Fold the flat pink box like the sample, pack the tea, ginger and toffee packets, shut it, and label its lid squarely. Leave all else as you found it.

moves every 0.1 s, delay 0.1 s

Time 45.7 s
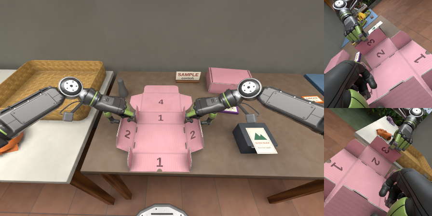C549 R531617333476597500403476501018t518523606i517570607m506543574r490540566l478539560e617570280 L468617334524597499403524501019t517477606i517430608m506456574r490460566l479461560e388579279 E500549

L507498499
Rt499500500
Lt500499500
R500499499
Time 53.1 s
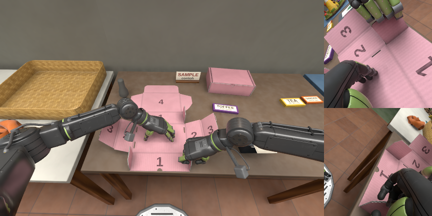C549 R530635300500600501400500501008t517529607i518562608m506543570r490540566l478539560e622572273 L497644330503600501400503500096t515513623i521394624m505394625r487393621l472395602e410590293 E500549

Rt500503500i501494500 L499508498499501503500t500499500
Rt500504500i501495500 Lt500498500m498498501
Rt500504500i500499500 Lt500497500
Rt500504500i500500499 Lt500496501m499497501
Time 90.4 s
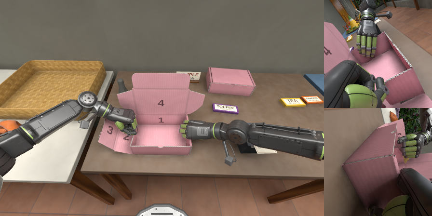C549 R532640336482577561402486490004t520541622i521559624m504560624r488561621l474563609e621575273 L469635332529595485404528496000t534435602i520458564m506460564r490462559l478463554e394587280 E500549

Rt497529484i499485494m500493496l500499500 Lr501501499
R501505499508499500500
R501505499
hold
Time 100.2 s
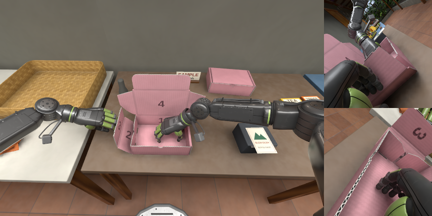C549 R510643329499600501400499501071t514505625i521591625m504591625r487591621l473593608e598570299 L451626331545588515411544509034t515477624i521428625m504428624r488426622l473424610e380582263 E500549

Rt499500500 L531494499500501496500
Rt500499500 L527497500500500498500e506504509
L524502501501500499500m501500500
L520506503502500500500m501501499
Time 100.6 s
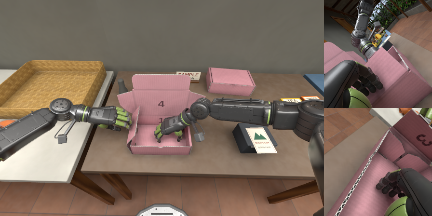C549 R510643329499600501400499501071t514504624i521591625m504591625r487591621l473593608e598570299 L463624331550585515413549510038t515479624i521428625m503425626r488426622l473424610e383584267 E500549

L516510504503499502500i500497501m500502499
Rt500499500 L513515505503499506500
Rm499506501 L509518506503498510500i500495502
L505518506502497514500
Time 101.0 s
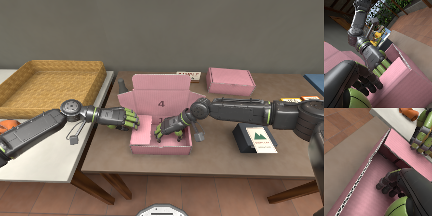C549 R510643329499600501400499501071t514504624i521591625m504590625r487591621l473593608e598570299 L469629333546587518411544511039t515480624i521425626m504427625r488426622l473424610e386586270 E500549

Rt501498500 L504518505501496517500i500501500
L505517505501496518500i500503499
Rm499506501 L504515504500496519500i500504499m501501500
Rt501497500 L503512503499496516500i500504499e507488518
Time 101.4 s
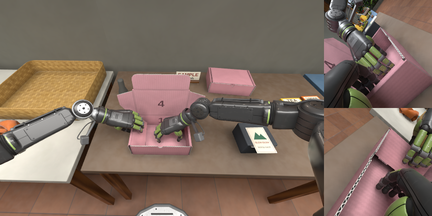C549 R510643329499600501400499500071t515504624i521591625m504591625r487591621l473593608e597570299 L471636335522595521403521506040t515480624i521424626m504426625r488426622l473424610e388582277 E500549

L502506502499498509500i500504500e504493510
Li500504500e501498503
Rt501496500 Lm500501500
hold
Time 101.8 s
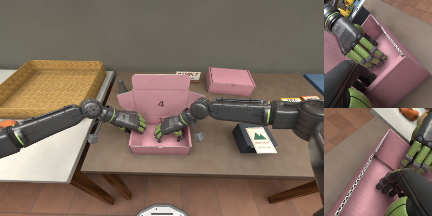C549 R510643329499600501400499500071t515504624i521591625m504591625r487591621l473593608e597570299 L471639336511597520401510503038t515480624i521426626m505427625r488426622l473424610e389580279 E500549

Rm498506501 Li500503499m500502500r500501500
Rt501496500 L499501500500499503500t500496501i500502500m499505500r500505500l500503500
L499504501499498509500i500501500m499500500
Rt501496500 L499505501498498512500t500496500r500505500l500504500
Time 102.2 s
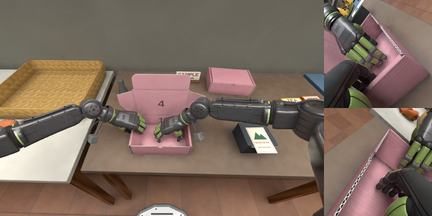C549 R510643329499600501400499500073t515504625i521591625m504593625r487591621l473593608e597570299 L470639336507598520400507502035t515478624i521427626m504429626r488429622l472426610e390580281 E500549

Rm499503501 L499506501498498511500t500494500r500505500l500504500
Rt500502500i500498500m501500500 L499506501499498508500r500501500l500504500
Rt500508500i500495500m501497500 L498505500499498506500t500495500l500505500
Rt500513500i500493500m501495500 L497504499499499505500t500495500l500505500
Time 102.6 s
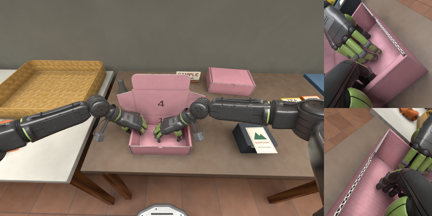C549 R510643329500600501400499500073t515504625i521590625m504595625r487591621l473593608e597570299 L470641336493598518400493500031t515472625i521426626m504426626r488429622l472431610e393579285 E500549

Rm500493500 Lt500496500r500501500l500506500
Rt500509500i500498500 L497503499t500496500l500506500
Rt500505500i500501500 Lt500496500l500501500
Rt500503500m500497500 Lt500496500
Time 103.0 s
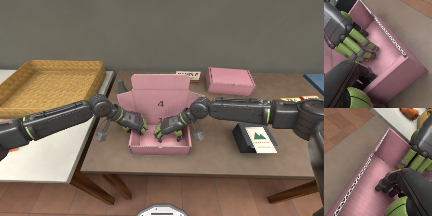C549 R510643329500600501400500501068t515506625i521586625m504592625r487591621l473593608e597570299 L470641336490598518400490500026t515467625i521425626m503426626r487429622l472436610e393579285 E500549

Rt500502500i500502500 Lt500496500
Rt500501500i500503500 Lt500496500
Rm500498501 Lt500492497i500506499m501503499r500502499l500495499
Rt499500500 Lt502476490i499515497m501508498r500505499
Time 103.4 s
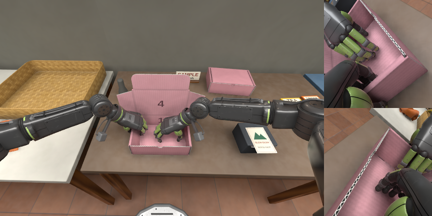C549 R510643329500600500400500501068t516505624i521586625m504591625r487591621l473593608e597570299 L470641336490598518400490500023t515463625i521425626m504426625r487429622l472434610e393579285 E500549

R502508497 Lt505463479i499524493m501513496r500507498
Ri500503500 L497502499501500500500t506462477i499526492m500514496l501500500
Rt499500500 L499501498501500498500r501507498l500503500
L503499497502501495500t505471482m500507498l500502500
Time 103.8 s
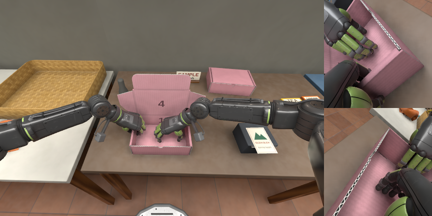C549 R511643329499600501400499501070t516503624i521588625m504589625r487591621l473593608e598570298 L469642336491598519400491499004t515453621i520435624m504434623r487434620l473431609e393579284 E500549

L502498498503502493500l500502500
L501498497505502491500l500502500
Rm500501501 L501498497506502490500t506470482i500518494m500508497
L502497497507502491500
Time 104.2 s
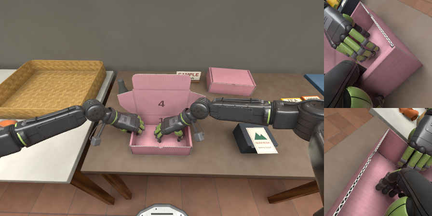C549 R510643329499600501400499501071t515503624i521589625m504589625r487591621l473593608e598570298 L468642336502597525400502502004t515453621i520435624m504434624r488434621l472433609e389580279 E500549

L502496497509502492500
L502496496510503492500
L503495496511503492500
L503495498509502494500t505472483i499519493m501509497r500505499l501503500
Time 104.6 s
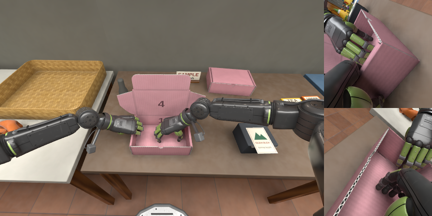C549 R510643329499600501400499500071t515503624i521589625m505589625r487591621l473593608e598570298 L468642336513592538401511506003t516453621i521435624m504434624r488434621l472433609e386582273 E500549

hold
L503495499503500498500
hold
Lr500505498l501501499
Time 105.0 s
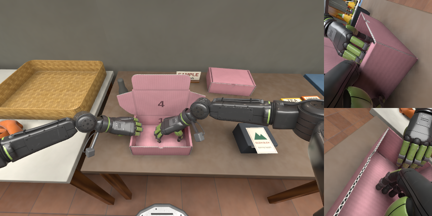C549 R510643329499600501400499500071t515503624i521589625m505590625r487591621l473593608e598570298 L468642336515590541401513507003t516453621i520435624m504435624r488434621l472433609e385582271 E500549

hold
L503495499505501497500t504472484i500517494m500507497
L503495497512502495500t504473485i500516494l500502500
L503496496516501495500
L502498496516501497500t502472484i500514495m500505498r500503499
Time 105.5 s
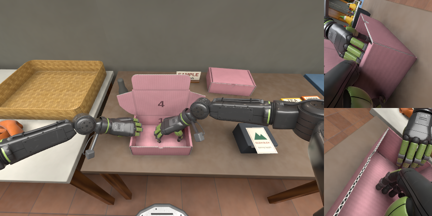C549 R510643329499600501400499500071t515503624i521590625m505590625r487591621l473593608e598570298 L468642336517584552402514510004t518455623i520437624m504436624r488436620l473434609e383583268 E500549

L502499496515501497500i500513496m500504499
L502501495515502498500i500512496
L502502494513502498500t498471484m500503499
Lt496471484i500511496m500503498l501501500
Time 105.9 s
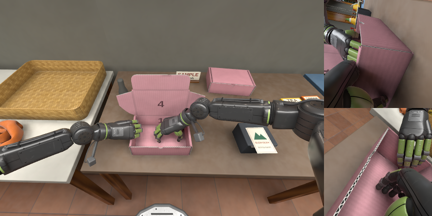C549 R510643329499600501400499500071t515504624i521590625m505590625r487591621l473593608e597570298 L468641337517576563402513511004t521456623i521437624m504436624r487436620l473434609e382584265 E500549

L502504494
Lt494472484
hold
L502505494t492479489i499508498m500502499
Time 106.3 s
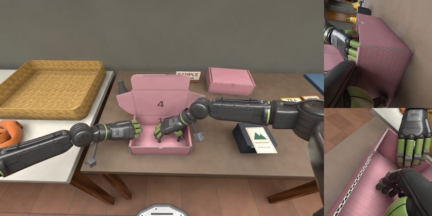C549 R510643329499600501400499500071t515504624i521590625m505590625r487591621l473593608e597570299 L468641337517576563401514510004t521456623i522437624m504436624r487435620l474433609e381584265 E500549

L502508494t491484492i499505499m500501500r501502499
L502510494t490487494i499503499m500499500
Lt499485493i499504499r500500501l499500500
Lt501487494
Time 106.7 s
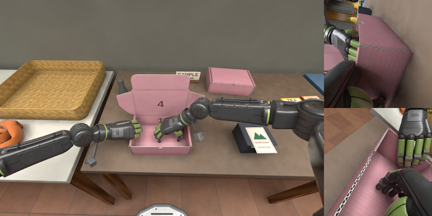C549 R510643329499600501400499500071t515504624i521590625m504591625r487591621l473593608e597570299 L468641337518575563402515510006t516456623i521436624m504435624r488435620l474433609e381584265 E500549

Lt501488495i500503499
L502510493t500489495r500501500
Lt500489496i500502500r500502500
Lt499490496m500499500
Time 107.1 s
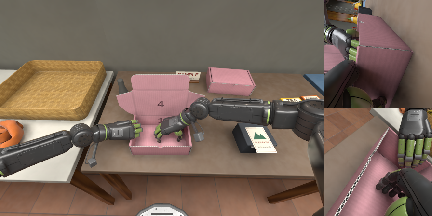C549 R510643329499600501400499500071t515504624i521590625m504591625r487591621l473593608e597570299 L468641337518575564402515510007t517457623i521436624m504435624r488435622l473433609e381584265 E500549

hold
Lt499491496
L502511493t500495498i500501500r500501500e500501499
L502512493t500501500i500499500m500501500r500499500l500499500
L501514493t500502500i500497500m500498500r500497500l500497500
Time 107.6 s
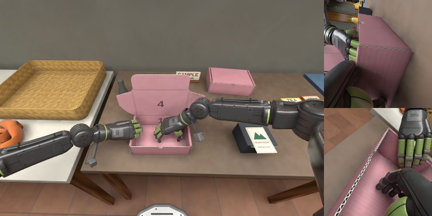C549 R510643329499600501400499500071t515504624i521590625m504591625r487591621l473593608e597570299 L468641337518574564402515511008t518458623i521435624m504434624r488435622l473433609e381583266 E500549

L501516493t500504500i500495500m500496500r500495500l500495500
L501518493t499519501i500487501m500488501r500489500l500489500
L500519493t498536500i500472500m500480502r500480500l500479499
L499520493t498543500i500458497m500470502r500471500l499474496
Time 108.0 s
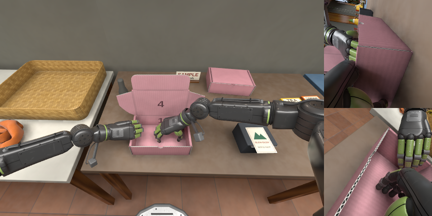C549 R510643329499600501400499500071t515504624i521590625m504590625r487591621l473593608e597570299 L469641337520574564402517512030t517470624i521425625m504426625r488427622l473424610e382584266 E500549

L499520493t499536498i500462492m500474500r500476500l499478493
L498521494i500476491m500482499r500484499l499486494
Lt500508499r500491499
L498520494i500496497r500494500
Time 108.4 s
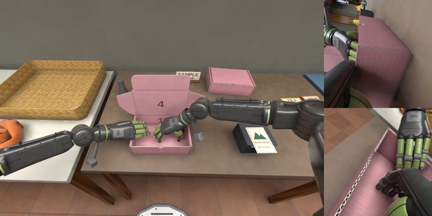C549 R510643329499600501400499500071t515504624i521590625m504590625r487591621l473593608e597570299 L469641337521575563402518512096t516511623i521385620m504396625r487398622l472399604e382584267 E500549

Li500499499r500496500
L498514495504501503500i500501500
L497505495500501503500i501501500
L497492494497502502500i501501500
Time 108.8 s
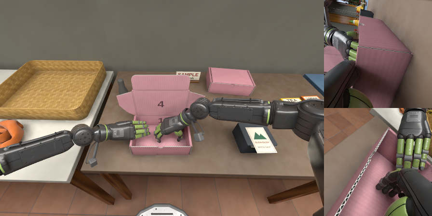C549 R510643329499600501400499500071t515504624i521590625m504590625r487591621l473593608e597570299 L469641336520577561402517512096t515512623i521388622m504394625r487393622l472397603e382583267 E500549

L497477494494501500500i501501500
L497465492490501499500i500502501
L495461488486501498500i500502501
L494464487485499497500
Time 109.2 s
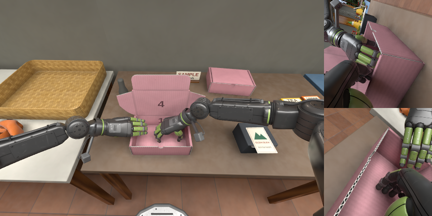C549 R510643329499600501400499500071t515503624i521590625m505590625r487591621l473593608e598570299 L468631332522585548402519511096t515512623i521393624m504394625r487393622l472397603e379576266 E500549

L494472490485497496500
L493483494485493496500
L492491498486490496500
L491496500487488495500
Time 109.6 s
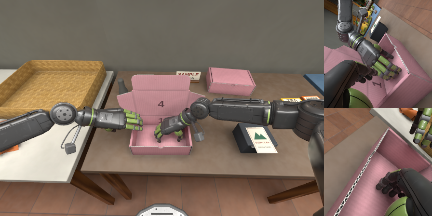C549 R510643329499600501400499500071t515503624i521590625m505590625r487591621l473593608e598570299 L465621328525592530404526499096t515512623i521394624m504394625r487393622l472397603e377572264 E500549

L490497500488487495500
L491497499488487496500
L491497499487488496500
L491498500487488495500
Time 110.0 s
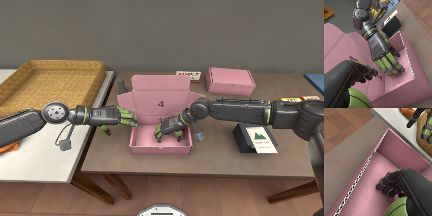C549 R510643329499600501400499500071t515503624i521590625m505590625r487591621l473593608e598570299 L460620327527595517408531475096t515512623i521394624m504394625r487393622l472397603e375570261 E500549

L491498500488487495500
L491497500488487496500
L491497499487488496500
L490498499487488496500
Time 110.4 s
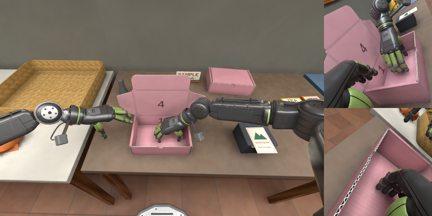C549 R510643329499600501400499500071t515503624i521590625m505590625r487591621l473593608e598570299 L456618327533594503419530450096t515512623i521394624m504394625r487393622l472397603e374568258 E500549

L490498499488487495500
L491498499488487495500
L491498499487488496500
L491498499487488496500e497491495
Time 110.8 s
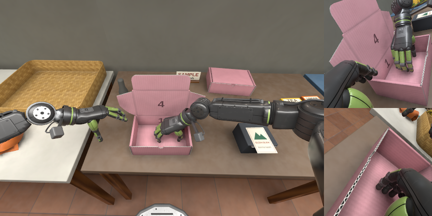C549 R510643329499600501400499500071t515503624i521590625m505590625r487591621l473593608e598570299 L452618326539592494431525432096t515512623i521394624m504394625r487393622l472397603e372566255 E500549

L490497500488488496500
L490497500488488496500
L491498499487487495500
L491498500488487495500
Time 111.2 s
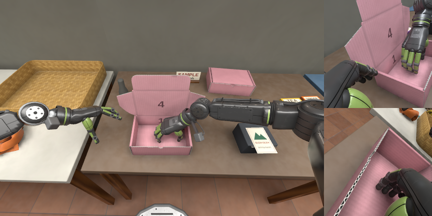C549 R510643329499600501400499500071t515503624i521590625m505590625r487591621l473593608e598570299 L448617325548587484446515417096t515512623i521394624m504394625r487393622l472397603e371563252 E500549

L492499501488487496500
L493499503490487495500
L496498507492486495500
L499499511494485495500
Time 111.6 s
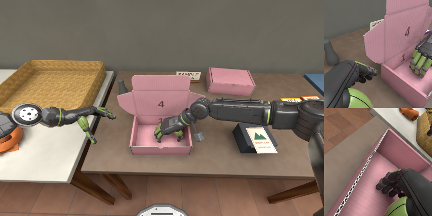C549 R510643329499600501400499500071t515503624i521590625m505590625r487591621l473593608e598570299 L444616326558579482465504406096t515512623i521394624m504394625r487393622l472397603e370561250 E500549

L501499515497484495500
L503500517498483495500
L505500519499483495500
L512500523499488496500
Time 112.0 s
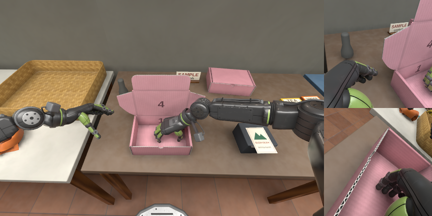C549 R510643329499600501400499500071t515503624i521590625m505590625r487591621l473593608e598570299 L445616334567574493490500401096t515512623i521394624m504394625r487393622l472397603e371562252 E500549

L521502527500494498500
L519503522500497500500
L510501510
L502499502
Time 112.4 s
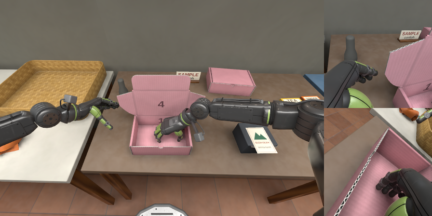C549 R510643329499600501400499500071t515503624i521590625m505590625r487591621l473593608e597570298 L451617343569572499499500400096t515512623i521394624m504394625r487393622l472397603e374566260 E500549

hold
hold
L509500496
L522501491500499500500
